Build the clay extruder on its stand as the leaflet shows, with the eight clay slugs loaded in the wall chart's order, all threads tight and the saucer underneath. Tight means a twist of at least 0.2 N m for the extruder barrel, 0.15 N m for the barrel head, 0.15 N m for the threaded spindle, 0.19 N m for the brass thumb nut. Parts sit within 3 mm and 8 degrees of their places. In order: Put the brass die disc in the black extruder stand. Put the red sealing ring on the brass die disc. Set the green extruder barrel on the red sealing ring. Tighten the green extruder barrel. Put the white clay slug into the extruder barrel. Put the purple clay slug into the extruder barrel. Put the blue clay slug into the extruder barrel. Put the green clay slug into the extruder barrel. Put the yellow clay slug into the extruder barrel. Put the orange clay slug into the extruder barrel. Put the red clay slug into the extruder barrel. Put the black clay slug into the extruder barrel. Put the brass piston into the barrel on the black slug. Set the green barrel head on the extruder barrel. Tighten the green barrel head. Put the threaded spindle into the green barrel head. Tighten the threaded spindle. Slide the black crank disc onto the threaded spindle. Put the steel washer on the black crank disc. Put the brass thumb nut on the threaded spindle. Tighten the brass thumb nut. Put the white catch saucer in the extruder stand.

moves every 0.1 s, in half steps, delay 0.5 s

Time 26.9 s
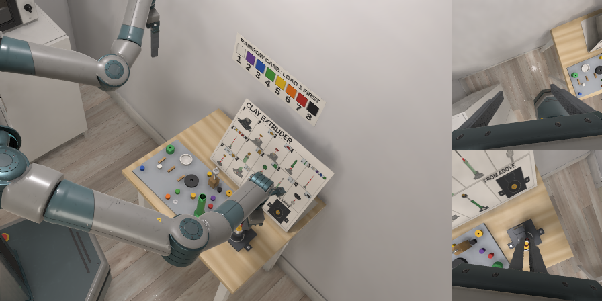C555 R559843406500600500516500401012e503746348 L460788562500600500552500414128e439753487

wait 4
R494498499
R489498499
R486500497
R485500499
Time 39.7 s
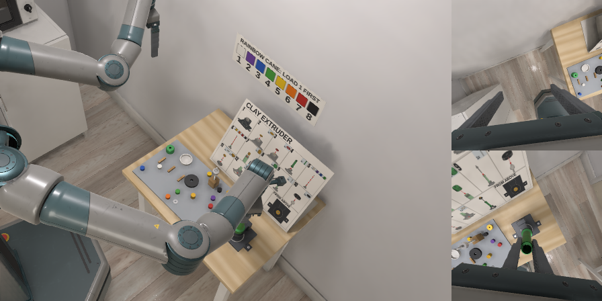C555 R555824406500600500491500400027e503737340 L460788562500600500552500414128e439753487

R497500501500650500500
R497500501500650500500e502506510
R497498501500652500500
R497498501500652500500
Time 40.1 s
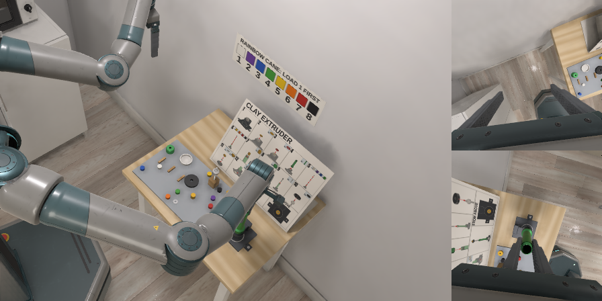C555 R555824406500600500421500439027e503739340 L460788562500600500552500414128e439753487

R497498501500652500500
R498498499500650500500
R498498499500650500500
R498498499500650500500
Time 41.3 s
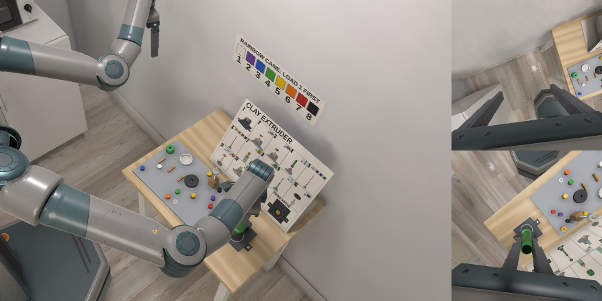C555 R555824406500600500524500597027e502743340 L460788562500600500552500414128e439753487

R496498500500644500500
R496498500500606500500
hold
hold
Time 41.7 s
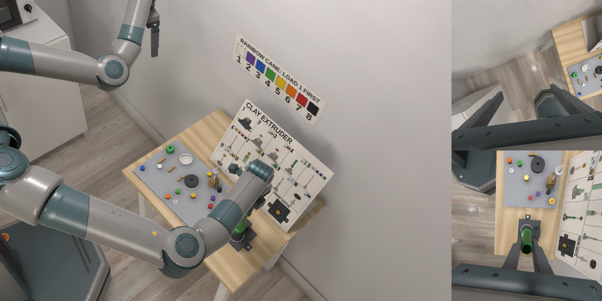C555 R555824406500600500588500548027e501744340 L460788562500600500552500414128e439753487

R496498500500508500500
hold
hold
hold
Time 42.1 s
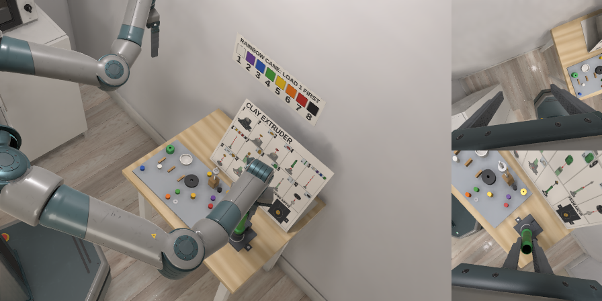C555 R555824406500600500599500489027e501746340 L460788562500600500552500414128e439753487

R496498498500500500510
hold
hold
hold
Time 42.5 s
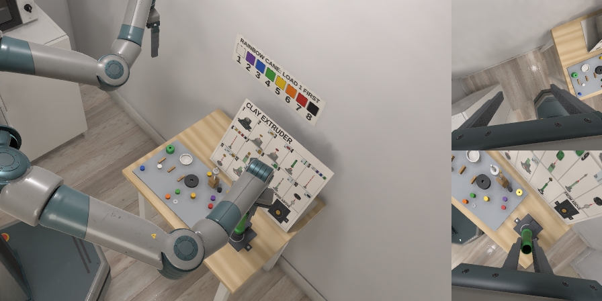C555 R555824406500600500598500482027e501746340 L460788562500600500552500414128e439753486

R498498504500474500500
R498496504500430500500e507490513
R498496504500388500500
R497496501500364500500
R497496501500354500500
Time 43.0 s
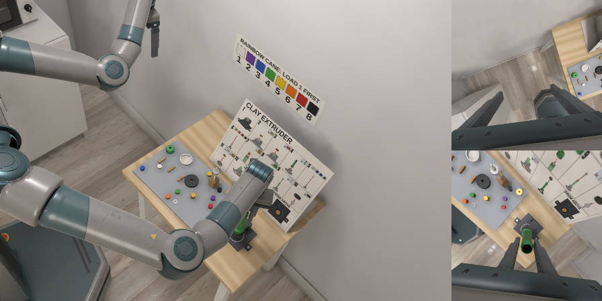C555 R555824405500600500598500482037e501746339 L460788562500600500552500414128e439753486

R497496501500350500500
R497494501500348500500
R497496501500348500500
R497496501500348500500
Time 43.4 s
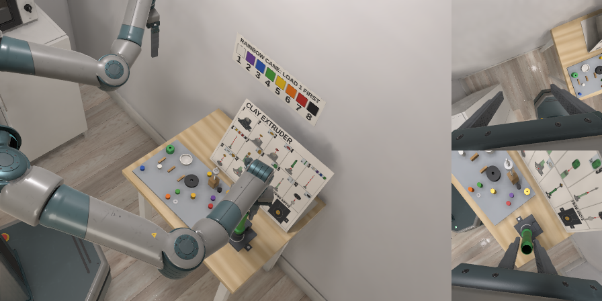C555 R555824406500600500598500520037e501744340 L460788562500600500552500414128e439753487

R497496501501348498500
R497496501501348498500
R497496501500348500500
R497498501500348500500
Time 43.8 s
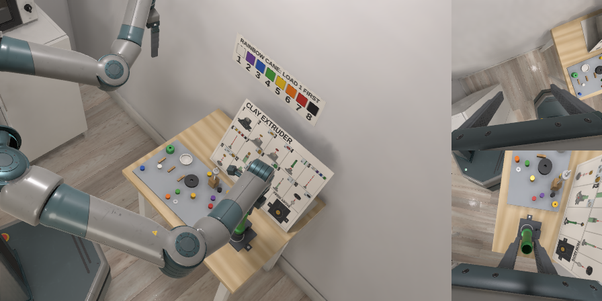C555 R555824406500600500561500579037e502743340 L460788562500600500552500414128e439753487

R497498501500348500500e506488510
R497498501500348500500
R496496500500348500500
R497496501500348500500
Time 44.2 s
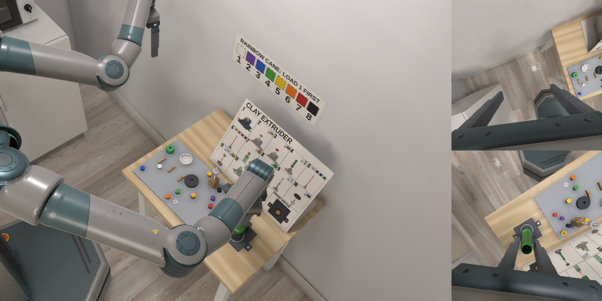C555 R555824406500600500472500596037e502742340 L460788562500600500552500414128e439753487

R496496500500348500500
R497498501500348500500
R497496501500348500500
R497498501500350500500
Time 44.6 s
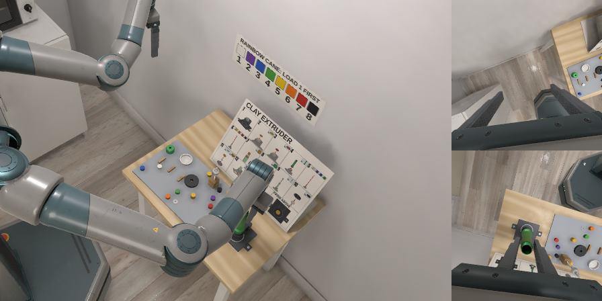C555 R555824406500600500410500544037e503740340 L460788562500600500552500414128e439753487

R497496501500350500500
R497496501500348500500
R497496501500348500500
R498498499498348499500
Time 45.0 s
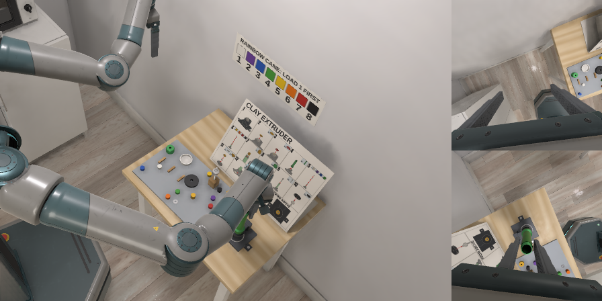C555 R555824406500600500404500473037e503739340 L460788562500600500552500414128e439753487

R496498498498366499500
R496498500498408499500
R497496501500452500485
R497496501500482500500
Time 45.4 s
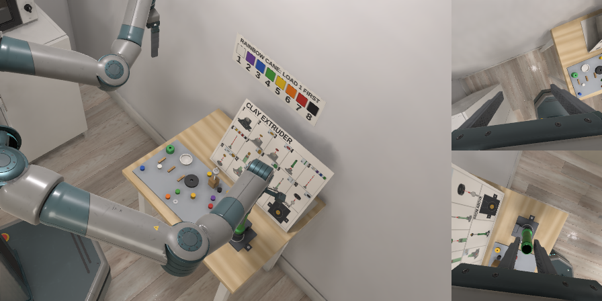C555 R555824406500600501464501407037e503738340 L460788562500600500552500414128e439753487

hold
hold
R497496501500516500494
R497496501500558500500e503498511
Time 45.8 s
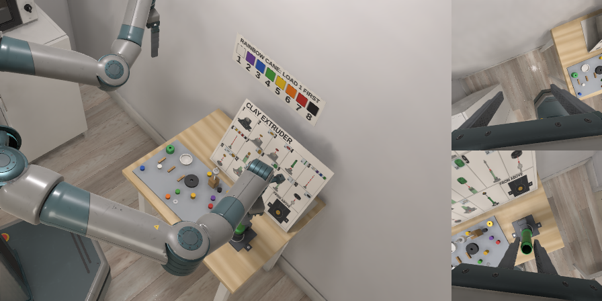C555 R555824406500600500530500405037e503738340 L460788562500600500552500414128e439753487

R497496501500600500500
R497496501500630500500
R497496501500642500500
R497496501500646500500
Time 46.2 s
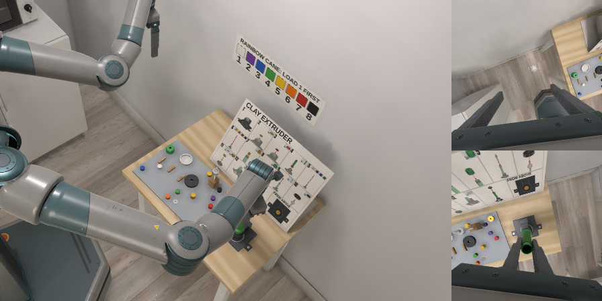C555 R555824406500600500534500406027e503738340 L460788562500600500552500414128e439753487

R497496501500648500500
R497496501500648500500
R497496501500648500500
R497496501500648500500
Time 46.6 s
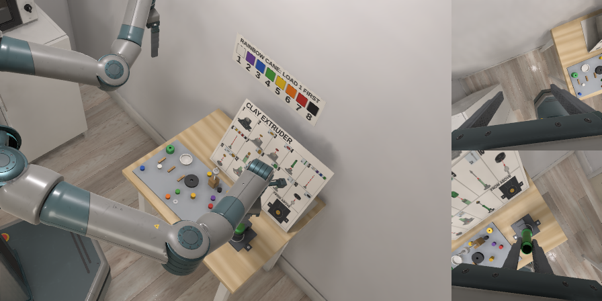C555 R555824406500600500483500401027e503738340 L460788562500600500552500414128e439753487

R497496501500648500500
R497496501500648500500
R497496501500648500500e501504507
R497496501500648500500
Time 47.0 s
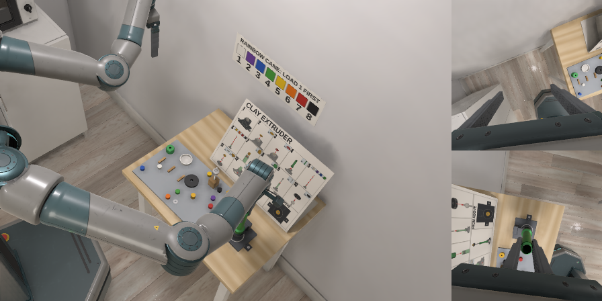C555 R555824406500600500417500444027e503739340 L460788562500600500552500414128e439753487

R497496501500648500500
R497496501500648500500
R496496500500648500500
R496496500500648500500
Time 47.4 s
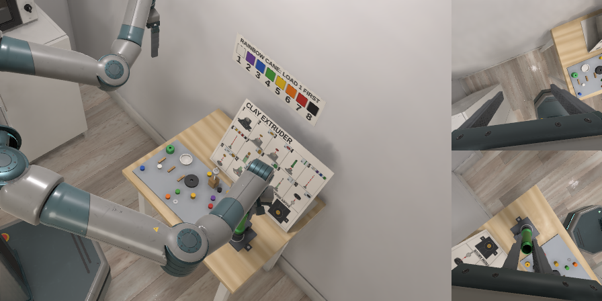C555 R555824406500600500401500511027e502740340 L460788562500600500552500414128e439753487

R496496500500648500500
R496496500500648500500
R497496501500648500500
R497496501500648500500
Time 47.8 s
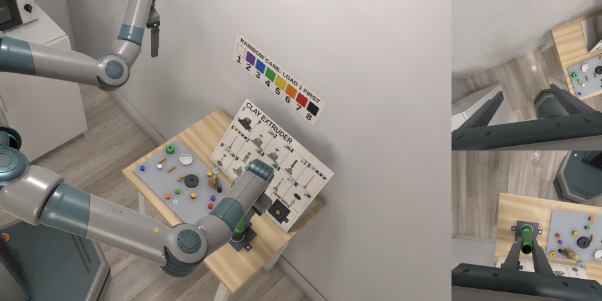C555 R555824406500600500439500580027e502741340 L460788562500600500552500414128e439753487

R497496501500648500500
R497496501500648500500e503506513
R497496501500648500500
R497496501500648500500
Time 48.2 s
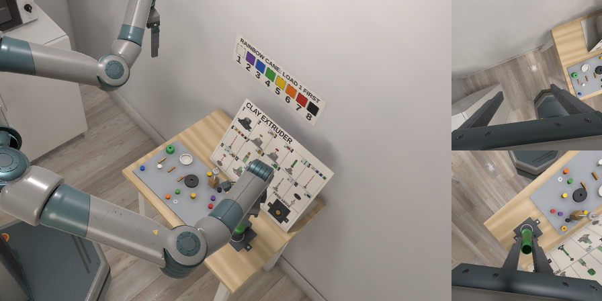C555 R555824406500600500526500597027e502743340 L460788562500600500552500414128e439753487

R497496501500632500500
R497496501500590500500
hold
hold
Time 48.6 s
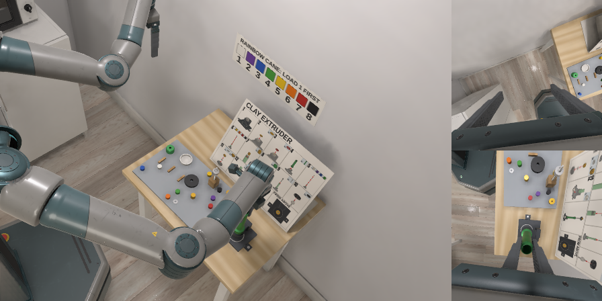C555 R555825406500600500588500548027e501744340 L460788562500600500552500414128e439753487

hold
hold
R497496501500500500510
hold
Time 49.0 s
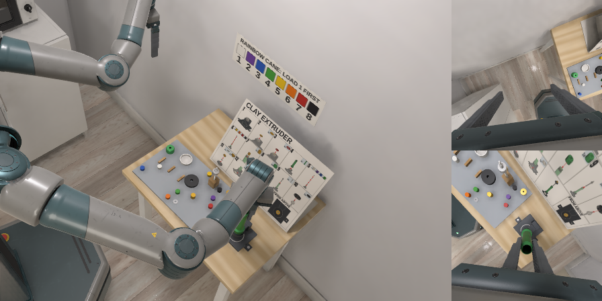C555 R555825406500600500599500484027e501745340 L460788562500600500552500414128e439753487

hold
hold
R496498500500498500500
R496498500500464500500
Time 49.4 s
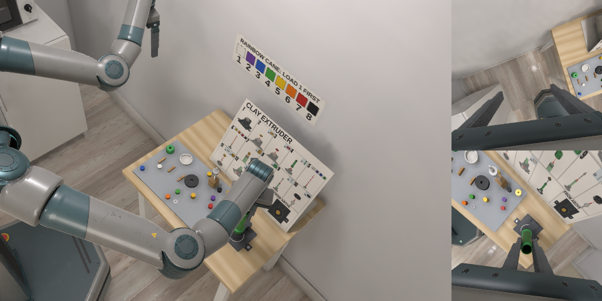C555 R555825406500600500598500481027e501745340 L460788562500600500552500414128e439753487

R496498500500418500500
R497496501500378500500
R497496501500358500500
R497496501500352500500
R497496501500350500500
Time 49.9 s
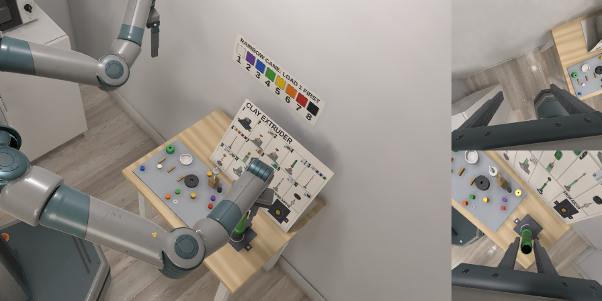C555 R555824406500600500598500481037e501745340 L460788562500600500552500414128e439753487

R497496501501348498500
R497498501501348498500
R496498498500348500500
R497498501500348500500
